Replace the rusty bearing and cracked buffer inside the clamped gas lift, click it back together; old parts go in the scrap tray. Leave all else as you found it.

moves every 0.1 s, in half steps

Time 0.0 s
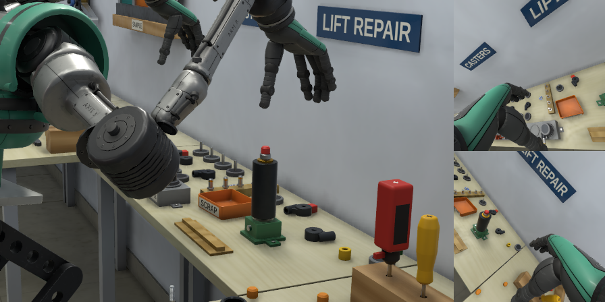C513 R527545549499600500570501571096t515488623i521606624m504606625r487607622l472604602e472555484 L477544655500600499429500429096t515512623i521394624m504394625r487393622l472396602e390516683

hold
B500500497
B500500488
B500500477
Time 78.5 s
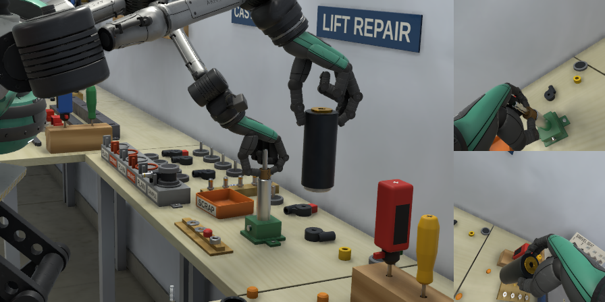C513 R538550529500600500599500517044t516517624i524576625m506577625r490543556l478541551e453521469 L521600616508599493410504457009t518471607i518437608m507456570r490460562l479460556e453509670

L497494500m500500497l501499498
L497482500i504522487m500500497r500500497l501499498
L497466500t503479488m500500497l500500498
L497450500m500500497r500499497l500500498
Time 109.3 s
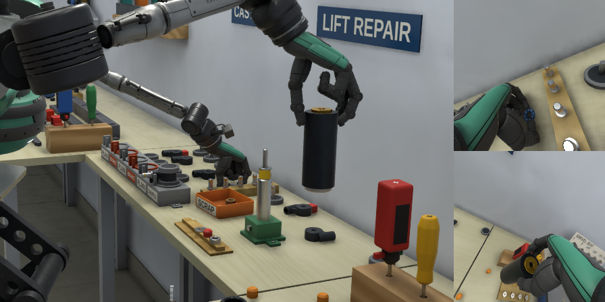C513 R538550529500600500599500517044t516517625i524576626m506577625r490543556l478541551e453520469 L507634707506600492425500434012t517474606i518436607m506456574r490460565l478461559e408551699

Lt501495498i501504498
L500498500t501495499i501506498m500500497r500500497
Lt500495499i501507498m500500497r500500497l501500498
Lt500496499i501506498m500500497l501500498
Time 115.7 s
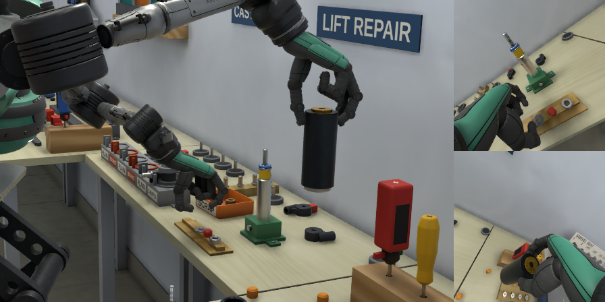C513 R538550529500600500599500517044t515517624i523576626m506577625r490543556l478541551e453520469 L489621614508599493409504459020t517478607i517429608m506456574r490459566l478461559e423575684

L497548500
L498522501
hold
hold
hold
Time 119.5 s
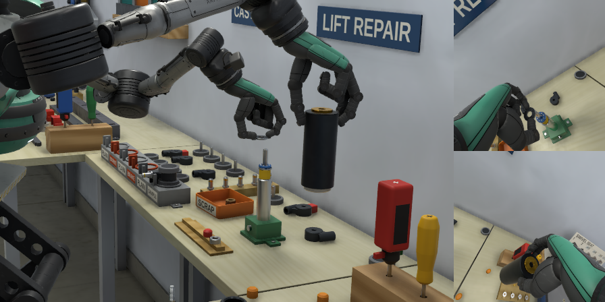C513 R538550529500600500599500517044t516517624i523576626m506577625r490543556l478541551e453520469 L521581616508599493409504458011t518472607i517435608m507455563r490457556l478458551e446566672

L508524501
hold
L498502501
hold
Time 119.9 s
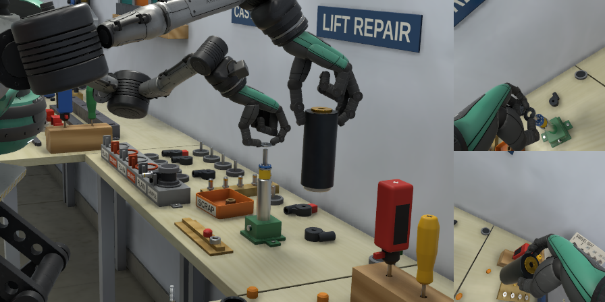C513 R538550529500600500599500517044t516517624i523576626m506577625r490543556l478541551e453520469 L522584616509599493410505458011t518472607i517435608m507455563r490457556l478458551e446567673

hold
L498502501
L498506501
L500512500
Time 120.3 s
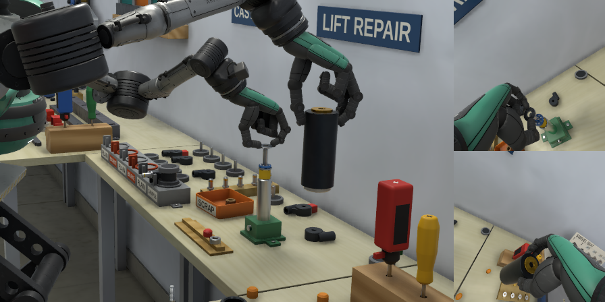C513 R538550529500600500599500517044t516517624i523576626m506577625r490543556l478541551e453520469 L522585616509599493410505458011t518472607i517435608m507455563r490457556l478458551e446567673

L500518500
L497526500
L498534501
L501532502
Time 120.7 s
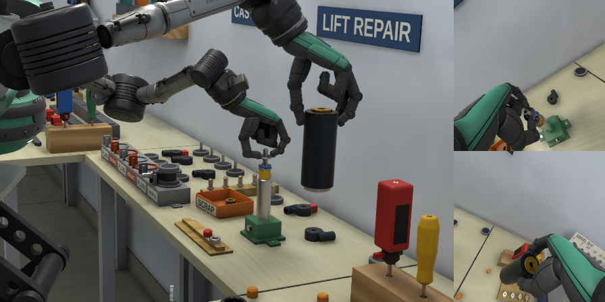C513 R538550529500600500599500517044t516517624i523576626m506577625r490543556l478541551e453520469 L522591616509599493410505458011t518472607i517435608m507455563r490457556l478458551e444569673

Rt500525494i499489498 L498524501
L497510500
hold
hold
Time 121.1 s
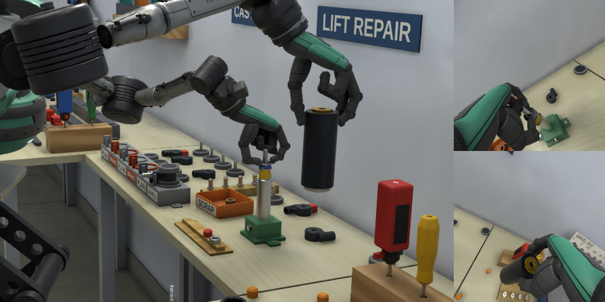C513 R538550529500600500599500517044t514517624i524576626m507577625r490543556l478541551e453520469 L522594616509599493410505458011t518472607i517435608m507455563r490457556l478458551e443570673

L500500500
Lt500498499i501504498
L498500501t500500501i500501500
R498496504 Lt500501500i500499500
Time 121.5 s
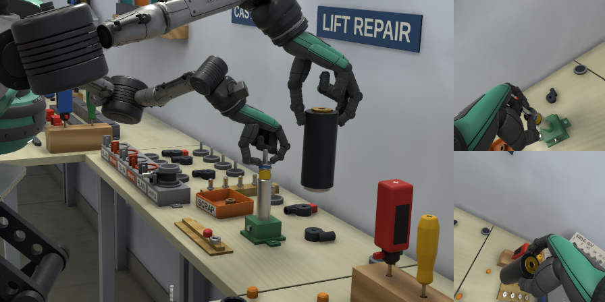C513 R538550529500600500599500517044t514517624i524576626m507577625r490543556l478541551e453520469 L522594616509599493410505458012t518472607i517435608m507455563r490457556l478458551e443570673

R496496512500498500500 Lt500502500i500498500
R493496525t503524494m500487496 Lt500503500i500497500
R491496536500498500500 Lt499504500i499497500
R491496546500496500500 L498492501t499506500i499494499m500501504r500500503l501502503
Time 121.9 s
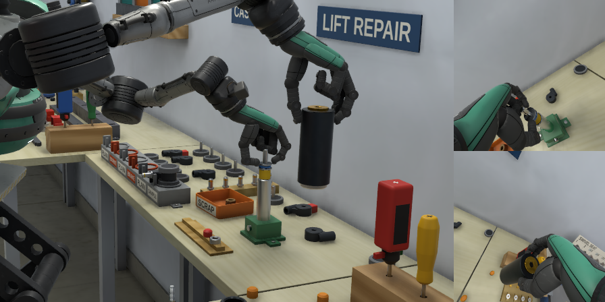C513 R537550535500600500598500519044t515517624i524576626m507577625r490543556l478541551e454520470 L522594616509599493410505458017t517476607i517432608m507455563r490457556l478458551e443570673

R488496555499494498500 L497478500t499504500m500502507r500501503l500501503
R485496565499494498500 L499458498m500501509r500502507l501503504
R483498576500494500500 L499438498i500499500r500500504l501501505
R481498584500492500500 L485430513500504500500m500499504r500501503l500500503
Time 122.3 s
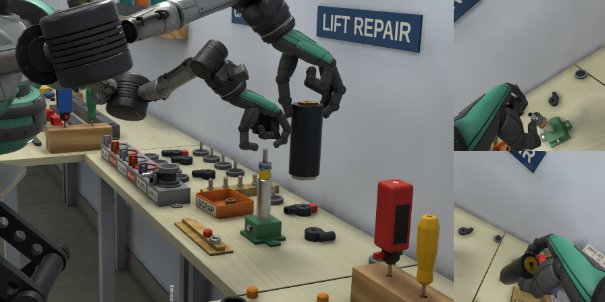C513 R534551550500600500597500523044t515517624i524576626m507577625r490543556l478541551e459519477 L522584616509599493409505458021t517479607i517428607m507457572r490459562l479461556e445568672

R480498590502492499500e526488548 L462434539500512500500m500500502r500500502l500500503e475468545
R479496595502492499500e525486553 L441448562498518501500m500500502r500500502e442464570
R477496599500492500500e526488560 L427460574498522501500r500500502
R477496599500492500500e524494561 L424468576500524500500r500500502l501500501
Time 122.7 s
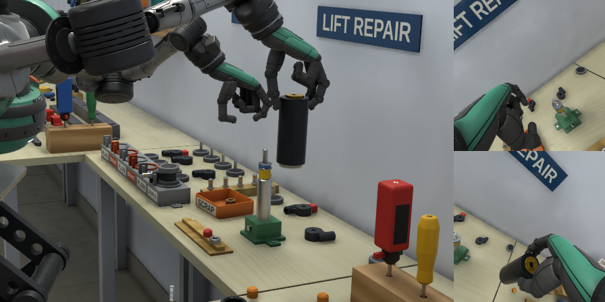C513 R530551571500600500596500529044t515517624i524576626m507577625r490543556l478541551e465517488 L509574629508599491405505471021t517479607i517428607m507457574r490459564l478461558e434561686

R479498595502492499500e521492564 L424468576500524500500l501500501
R483498583502492499500e517496559 L431472566501522502500
R485496565499494498500e510492549 L445474551500516500500r500501501
R485500552500496500500e507494541 L454482540500514500500
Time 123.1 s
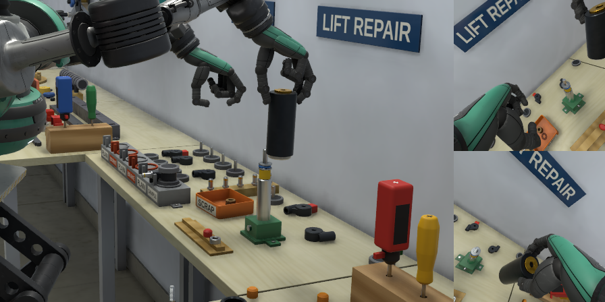C513 R527552588500600499594500534044t515517624i524576626m507577625r490543556l478541551e469516501 L496569643507599490401505484021t517479607i517428607m506457574r490460566l479461559e409541700

R489494550502496499500 L459480536501514502500
R487496558502494499500 L449478546501518502500e387356475
R484498570500492500500 L435474563498520501500e368388456
R484498575500494500500 L430470574497520500500e368430449
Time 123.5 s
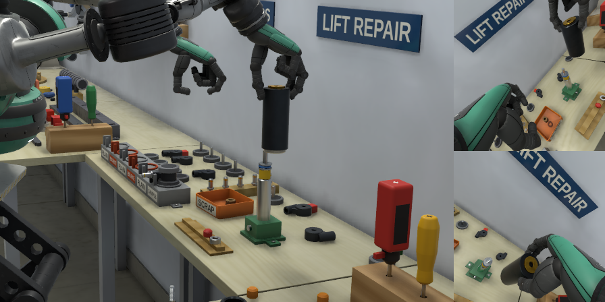C513 R525552601500600500592500538044t515517624i524576626m507577625r490543556l478541551e470515512 L484564654504599490400504498021t517479607i517428607m506457574r490460566l479461559e384511696

R484496568499494498500 L430470571499520498500e389474454
R488498555 L446478555500516500500
R491496546502496499500 L462484537498512501500
R493498535 L478492518500508503500
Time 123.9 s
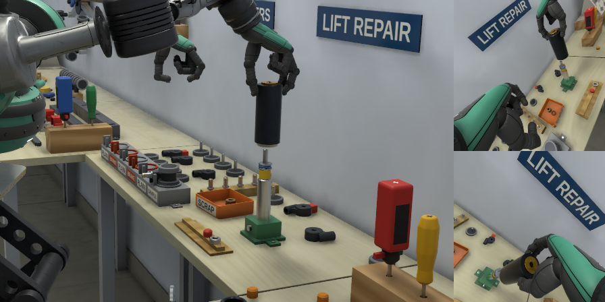C513 R522552613500600500591500541044t515517624i524576626m507577625r490543556l478541551e470515523 L474559665504599489400505508021t517479607i517428607m507457574r490460566l479461559e366509689

R495496523502498499500
R496494512
R498494504
hold
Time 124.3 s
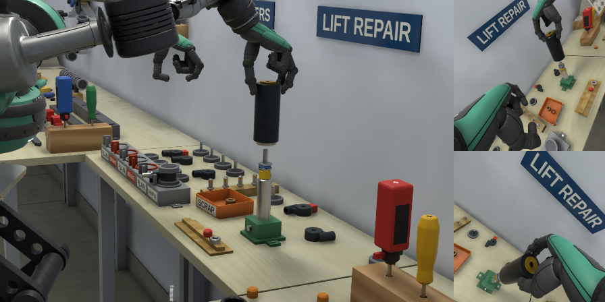C513 R522552616500600500591500542044t515517624i524576626m507577625r490543556l478541551e470515526 L474559665504599489401505509021t517479607i517428607m507457574r490460566l479461559e365509689

hold
hold
hold
hold
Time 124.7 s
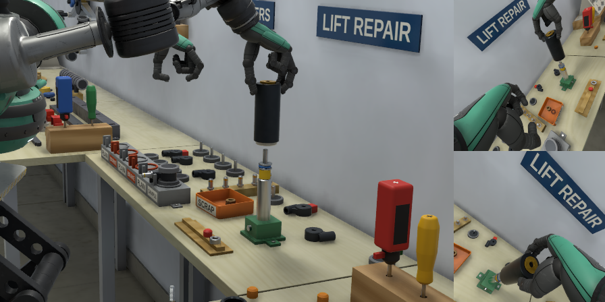C513 R522552616500600500591499542044t515517624i524576626m507577625r490543556l478541551e470515526 L474559665504599489401504509021t517479607i517428607m507457574r490460566l479461559e365509689

R499496498
hold
Rt503525494
hold
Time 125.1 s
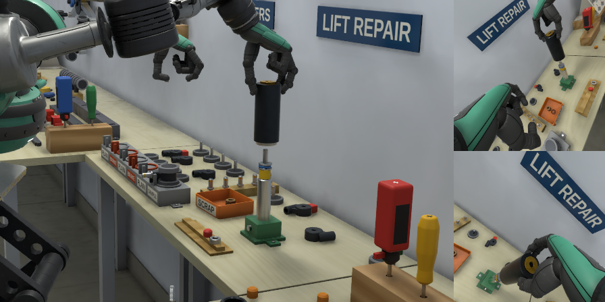C513 R522552616500600500591499542044t516517624i524576626m507577625r490543556l478541551e470515526 L474559665503599489401504509021t517479607i517428607m506457574r490460566l479461559e365509689

hold
hold
R499512498
R499530498
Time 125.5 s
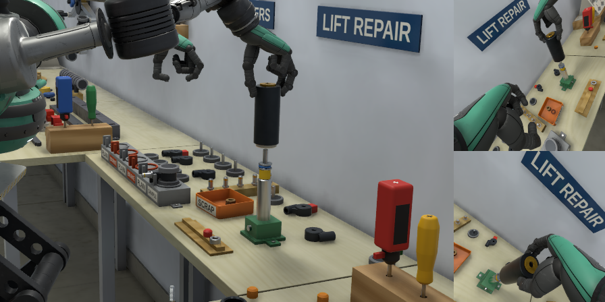C513 R522554616500600500591499542044t517517624i524576626m507577625r490543556l478541551e470516526 L474559665504599489401505509021t517479607i517428607m506457574r490460566l479461559e365509689

R499544498
R499548498
R499548498502498499500e505518489
R500544500t501524494e505516497
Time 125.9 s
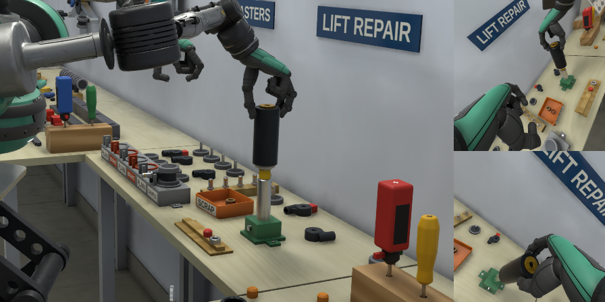C513 R522565615501600501591499542044t517517624i524576626m507577625r490543556l478541551e471521524 L474559665503599489401504509021t517479607i517428607m507457574r490460566l479461559e365509689

R499544498e504518499
R497546500e503520498
R497558500e504526499
R497566500e503530498
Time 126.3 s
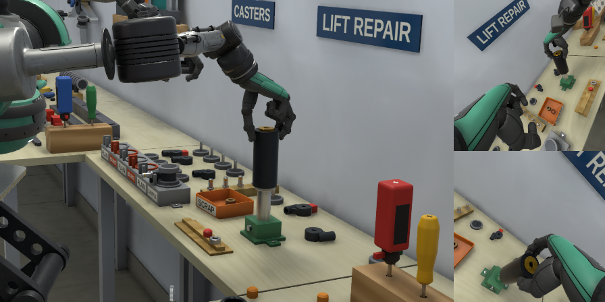C513 R522578615501600501591499542044t516517624i524576626m507577625r490543556l478541551e472525524 L474559665503599489401504509021t517479607i517428607m506457574r490460566l479461559e365509689

R497558500e503526500
R500542500501500502500e501518502
R497536500e501518502
R497532500500500500500e500516500
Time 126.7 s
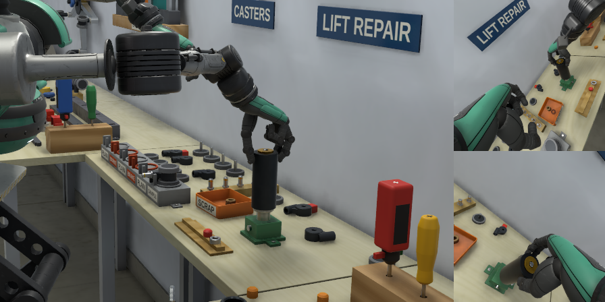C513 R522588615500600501591499542044t516517624i524576626m507577625r490543556l478541551e473531524 L474559665504599489401505509021t517479607i517428607m506457574r490460566l479461559e365509689

R497532500e501514504
R500528500
R500514500t500524494
R499506498
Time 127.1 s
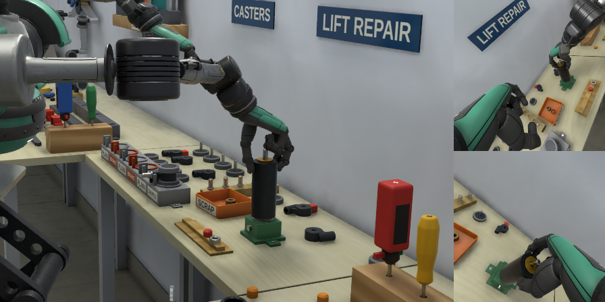C513 R522592616501600501591499542044t516517624i524576625m507577625r490543556l478541551e473533524 L474559665504599489401505509021t517479607i517428607m506457574r490460566l479461559e365509689

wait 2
Rt500513498i499494499m500493498
R499500498t501500500i500501500m500499500
Rt500499500m500501500
Rt500499500i500501500m500501500
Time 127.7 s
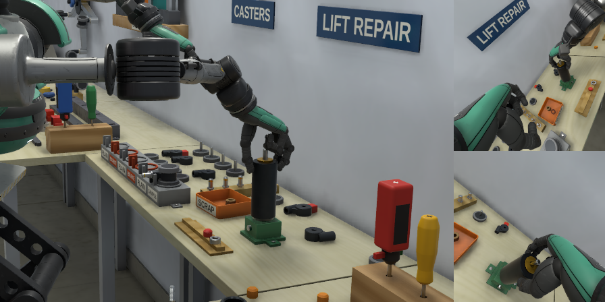C513 R522592616501600501591499542047t516515624i524578625m507578625r490543556l478541551e473533524 L474559665503599489401504509021t517479607i517428607m506457574r490460566l479461559e365509689

R499500498t500498500i500502500m500502500
Rt500498500i500503500m500503500
Rt500493500i500507500m500507500r500498503l500500502
R500496500t499495500i500505500r500499503l500499503
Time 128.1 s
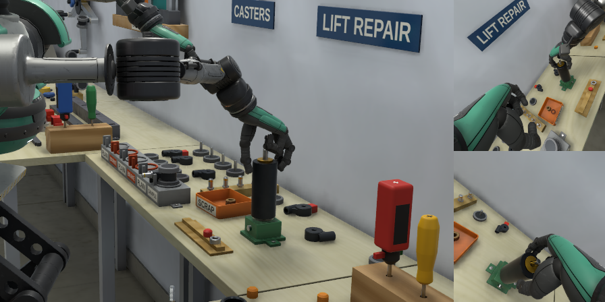C513 R522592616500600501591499542057t516511624i524583626m507583625r490542557l478541552e473533524 L474559665504599489401505509021t517479607i517428607m506457574r490460566l479461559e365509689

R500484500m500502500r500498507l501498506
R502464499r500500504
R500432497r500499503l500500503
R495412496r500500502l500500502e497456492
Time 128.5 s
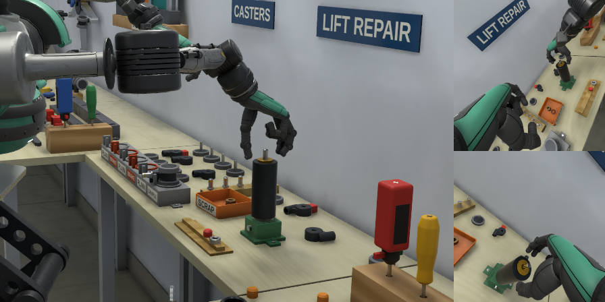C513 R522582615500600501591499542060t515509624i524584625m507584625r490541563l478540557e473530524 L474559665504599489401504509021t517479607i517428607m507457574r490460566l479461559e365509689

R472430478500500497500r500500502
R448468458502500496500r500500502l501499502
R435516446502502496500r500500502
R432554442502502496500
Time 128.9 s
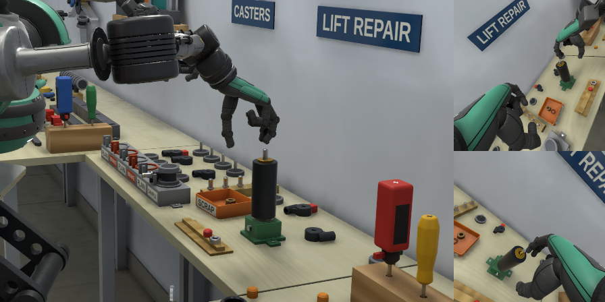C513 R511578607504600502591495541060t515509624i524584625m507584625r490541565l479539559e472525513 L474559665504599489401505509021t517479607i517428607m506457574r490460566l479461559e365509689

R437582449502500496500r500499501e498524445
R444592456502500496500e497530458
R453598465e498542470
R463604472500500500500e499550481
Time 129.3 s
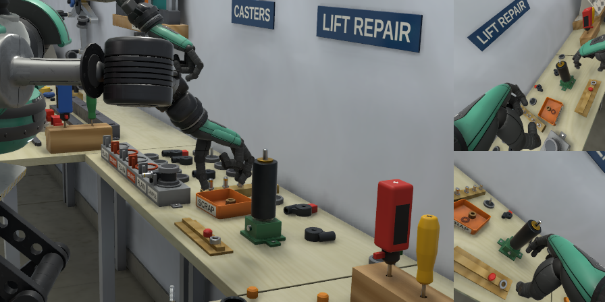C513 R500598598508600504591492541060t515509624i524584625m507584625r490540566l479539559e471531503 L474559665504599489401505509021t517479607i517428607m507457574r490460566l479461559e365509689

R476604480500500500500e498554494 L500500500
R485596489e498550501
R491574494e499538506
R496548498
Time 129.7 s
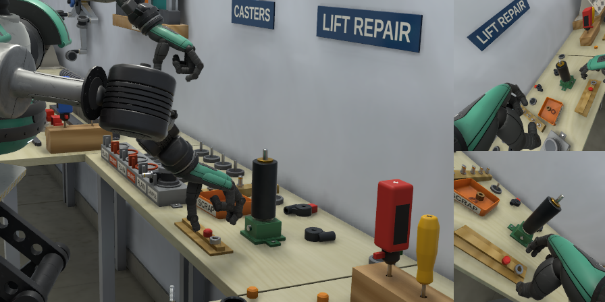C513 R498617596508600503591492540060t515509624i524584625m507584625r490540566l479539559e471542503 L474559665503599489401504509021t517479607i517428607m506457574r490460566l479461559e365510689

R500522500
R500506500
hold
hold
Rt500507500i500495500m500494500
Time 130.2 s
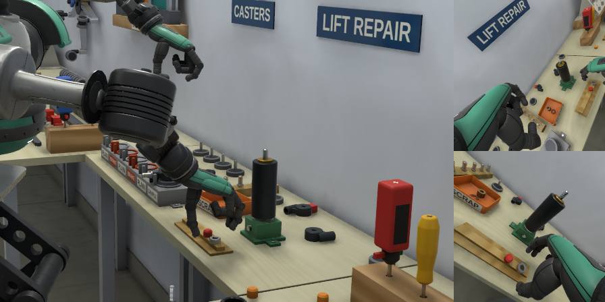C513 R498619596508600503591491540060t515509624i524584625m507584625r490540566l479539559e471544503 L474559665504599489401505509021t517479607i517428607m507457574r490460566l479461559e365510689

Rt500512500i500489500m500489500
Rt500513500i500488500m500488500
Rt500501500i499499500m500499500
Rt500506499i499497499m500497499r500500499l500500499
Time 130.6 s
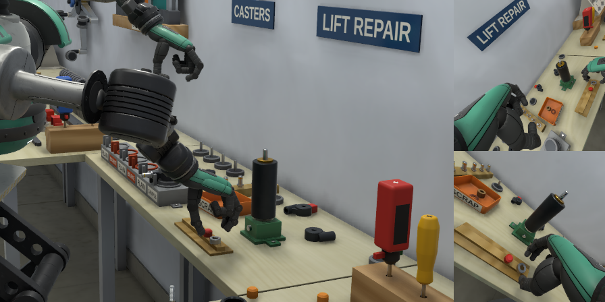C513 R498619596508600503591492540041t515519624i524575626m507574625r490540566l479539559e471544503 L474559665504599489401505509021t517479607i517428607m507457574r490460566l479461559e365510689

Rt500499500i500497500m500498500r500500501l500501500
Rt500503500i500495500m500495500
Rt500503501i500496501r500500501l500500501
Rt501508499i500497499m500497499r500500499l500500499
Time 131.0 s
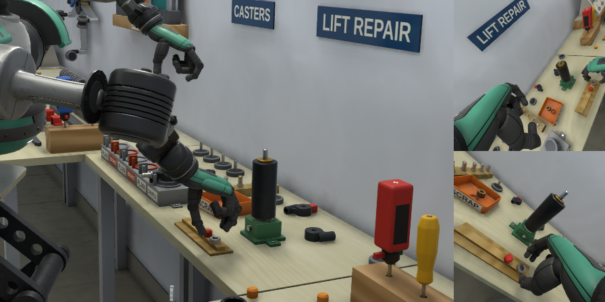C513 R498619596508600503591491540032t515523624i524570626m507570625r490540566l479539560e471544503 L474559665504599489401505509021t517479607i517428607m506457574r490460566l479461559e365510689

Rt500500501i500499500m500499500r500500499l500499500
R500506500t499500500
R500516500t499498501
R498522501
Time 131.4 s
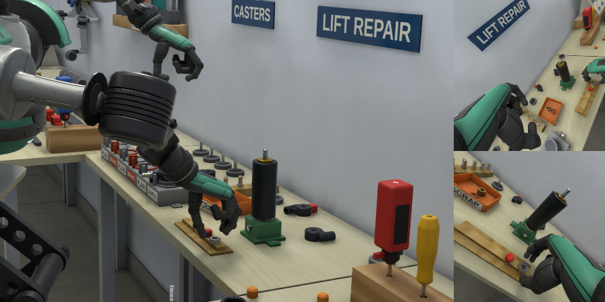C513 R498621596508600503591491540030t515524625i524570626m507569625r490540566l478539559e471545504 L474559665504599489401505509021t517479607i517428607m506457574r490460566l479461559e365510689

R498522501
R500518500
R500508500502498499500
hold
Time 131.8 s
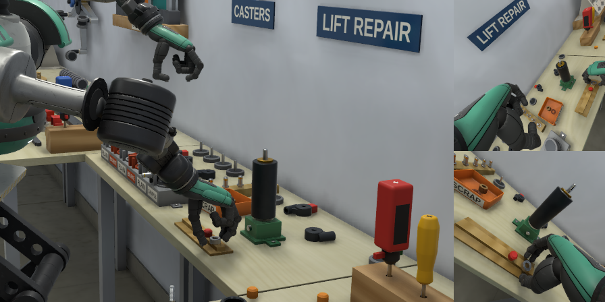C513 R498624596508600504591491541030t515524625i524570626m507569625r490540566l478538559e471547504 L474559665504599489401505509021t517479607i517428607m507457574r490460566l479461559e365510689

R500498500500500500500
hold
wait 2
Rt500505500i500497500m500498501
Rt500507500i500494500m500495501
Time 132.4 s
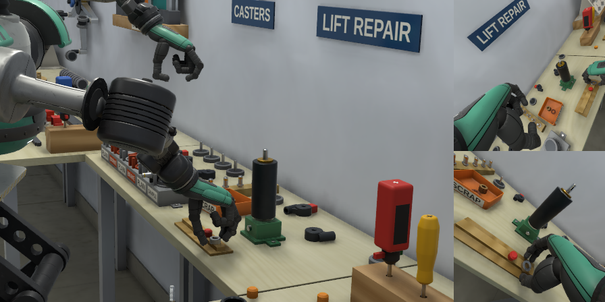C513 R498624596508600504591491541027t515526625i524568626m507568626r490540566l478538559e471547504 L474559665504599489401505509021t517479607i517428607m506457574r490460566l479461559e365510689

R498500501t500507500m500495500
Rt500506500i500494500m500494500
Rt500506500i500494500m500494500
Rt500501499i500494499m500499499
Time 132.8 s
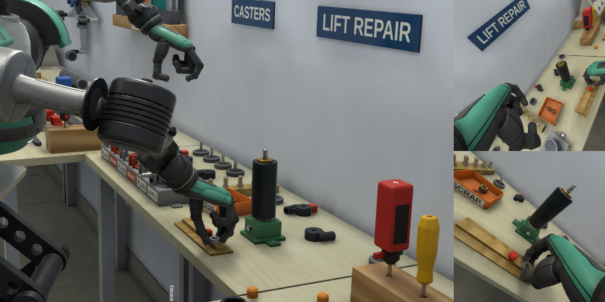C513 R498624596508600504591491541017t515531626i524562626m507563627r490540566l478539559e471547504 L474559665504599489401505509021t517479607i517428607m506457574r490460566l479461559e365510689

Rt501507498i499497499m499497498l501501500
Rt501514495i499496498m499495497r500500498l501501498
R500498500t502517495i499496498m499493498r500500497
R500484500t501513496m500494498l501500497
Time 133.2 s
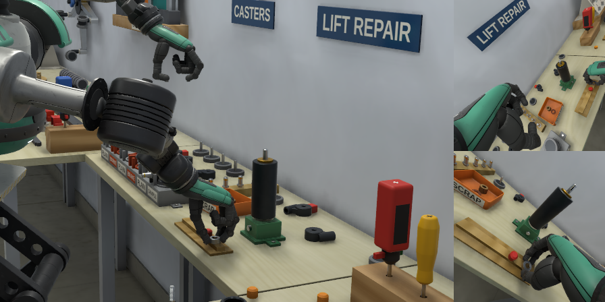C513 R498624596508600504591491541015t515533624i524562625m506563626r490540564l479539558e471547504 L474559665504599489401504509021t517479607i517428607m506457574r490460566l479461559e365510689

R502466499t501511497r500500497e502476496
R502444499i499494498r500500497l500500498e503462493
R500424500t500512496l500500498e502456489
R504410502r500500497l500500498e502452489
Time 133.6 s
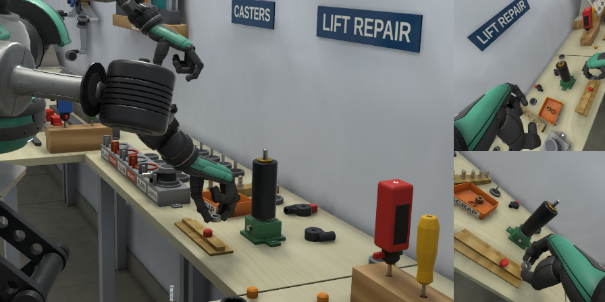C513 R498610596508600504591491541015t515533624i524562625m506563626r490540561l479539555e471540503 L474559665504599489401505509021t517479607i517428607m506457574r490460566l479461559e365509689

R508404504l500501498e501450494
R515402511t501513496i499493498m500493497r500501497l500501498e500450500
R523406518t501514496l500501498e500454510
R534412527499500498500l500501498e501460522
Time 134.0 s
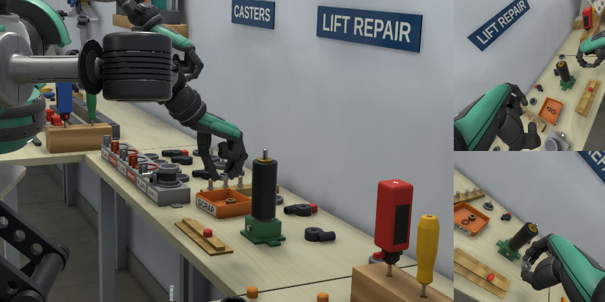C513 R502590599508600504591491541015t515533624i524562625m506563625r490541558l479541552e471530502 L474559665504599489401505509021t517479607i517428607m506457574r490460566l479461559e365509689

R544422538r499501499e503468535
R555436547e503474547
R564450553t501515495m500493497r500501499l500501499
R565466554t501516495i498493498m500492497r500501499
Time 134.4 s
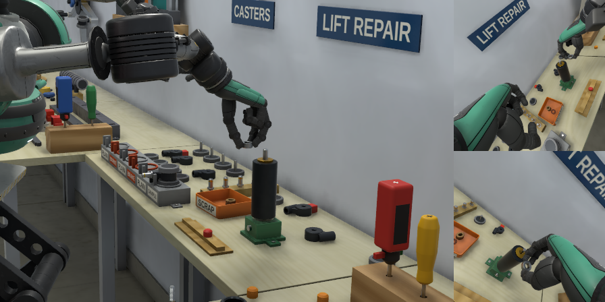C513 R514577609508600504591492541015t515533624i524562625m506563625r490542557l478542551e472524512 L474559665504599489401505509021t517479607i517428607m506457574r490460566l479461559e365509689

R559484549
R540502533r500502499
R522514517500498497500
R508514504
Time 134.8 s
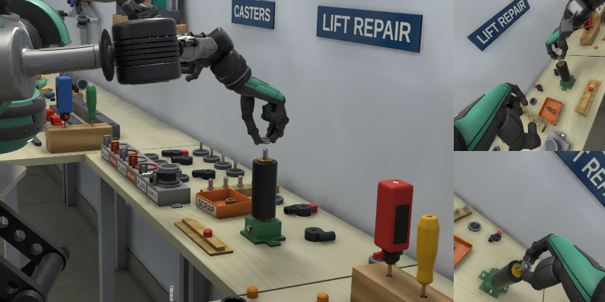C513 R522577615508600504590491542015t515533624i523562625m507563625r490543556l478542551e472526521 L474559665504599489401504509021t517479607i517428607m507457574r490460566l479461559e365509689

R503504500
hold
hold
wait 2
R500506500498502501500
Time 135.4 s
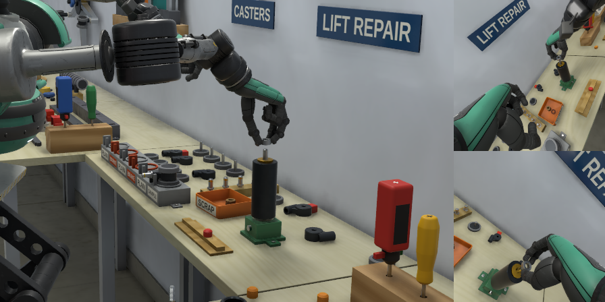C513 R522578615508600504590491542015t515533624i523562625m507563625r490543555l478542551e472526521 L474559665504599489401505509021t517479607i517428607m506457574r490460566l479461559e365509689

R498512501496502501500
R497516502
R498518501
R500524500
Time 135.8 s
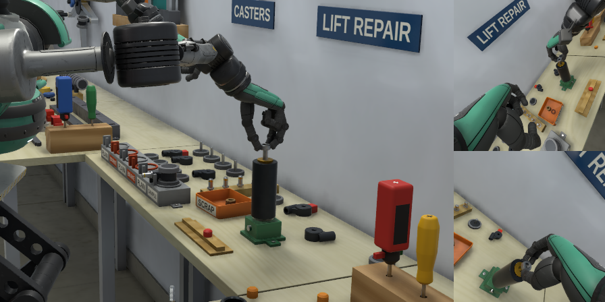C513 R522581616508600502591492542015t515533624i523562625m507563625r490543555l478542551e472528522 L474559665504599489401505509021t517479607i517428607m506457574r490460566l479461559e365509689

R500528500e500508500
R500518500e500502500
R498504501500498500500
hold
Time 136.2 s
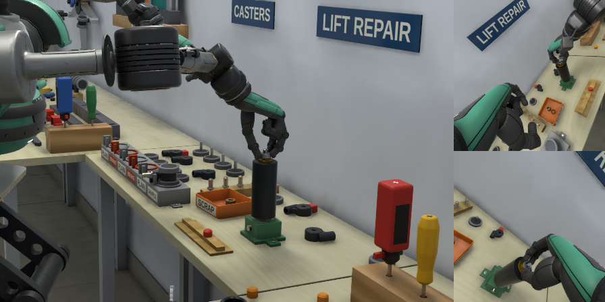C513 R522585616508600502590492542015t515533624i523562625m507563625r490543555l478542551e473529522 L474559665503599489401504509021t517479607i517428607m506457574r490460566l479461559e365510689

hold
R500500500t500512497i499494499m499494498
Rt500504499i500498499m500498499
Rt500499500i500501500m500501500
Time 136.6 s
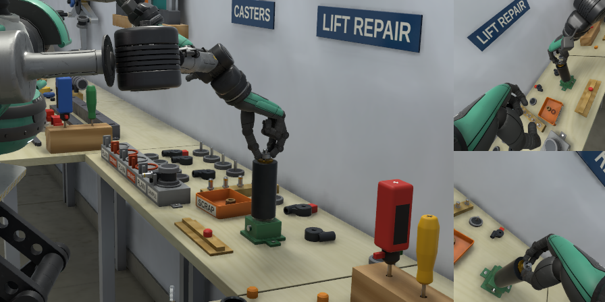C513 R522585616508600502590492542015t514532625i523562626m506563626r490543555l478542551e473529522 L474559665504599489401505509021t517479607i517428607m507457574r490460566l479461559e365510689

Rt500499500i500502500
Rt500498500i500502500m500502500
Rt500498500i500503500m500502500
Rt501495500i500504500m500504500r500499501l500499501
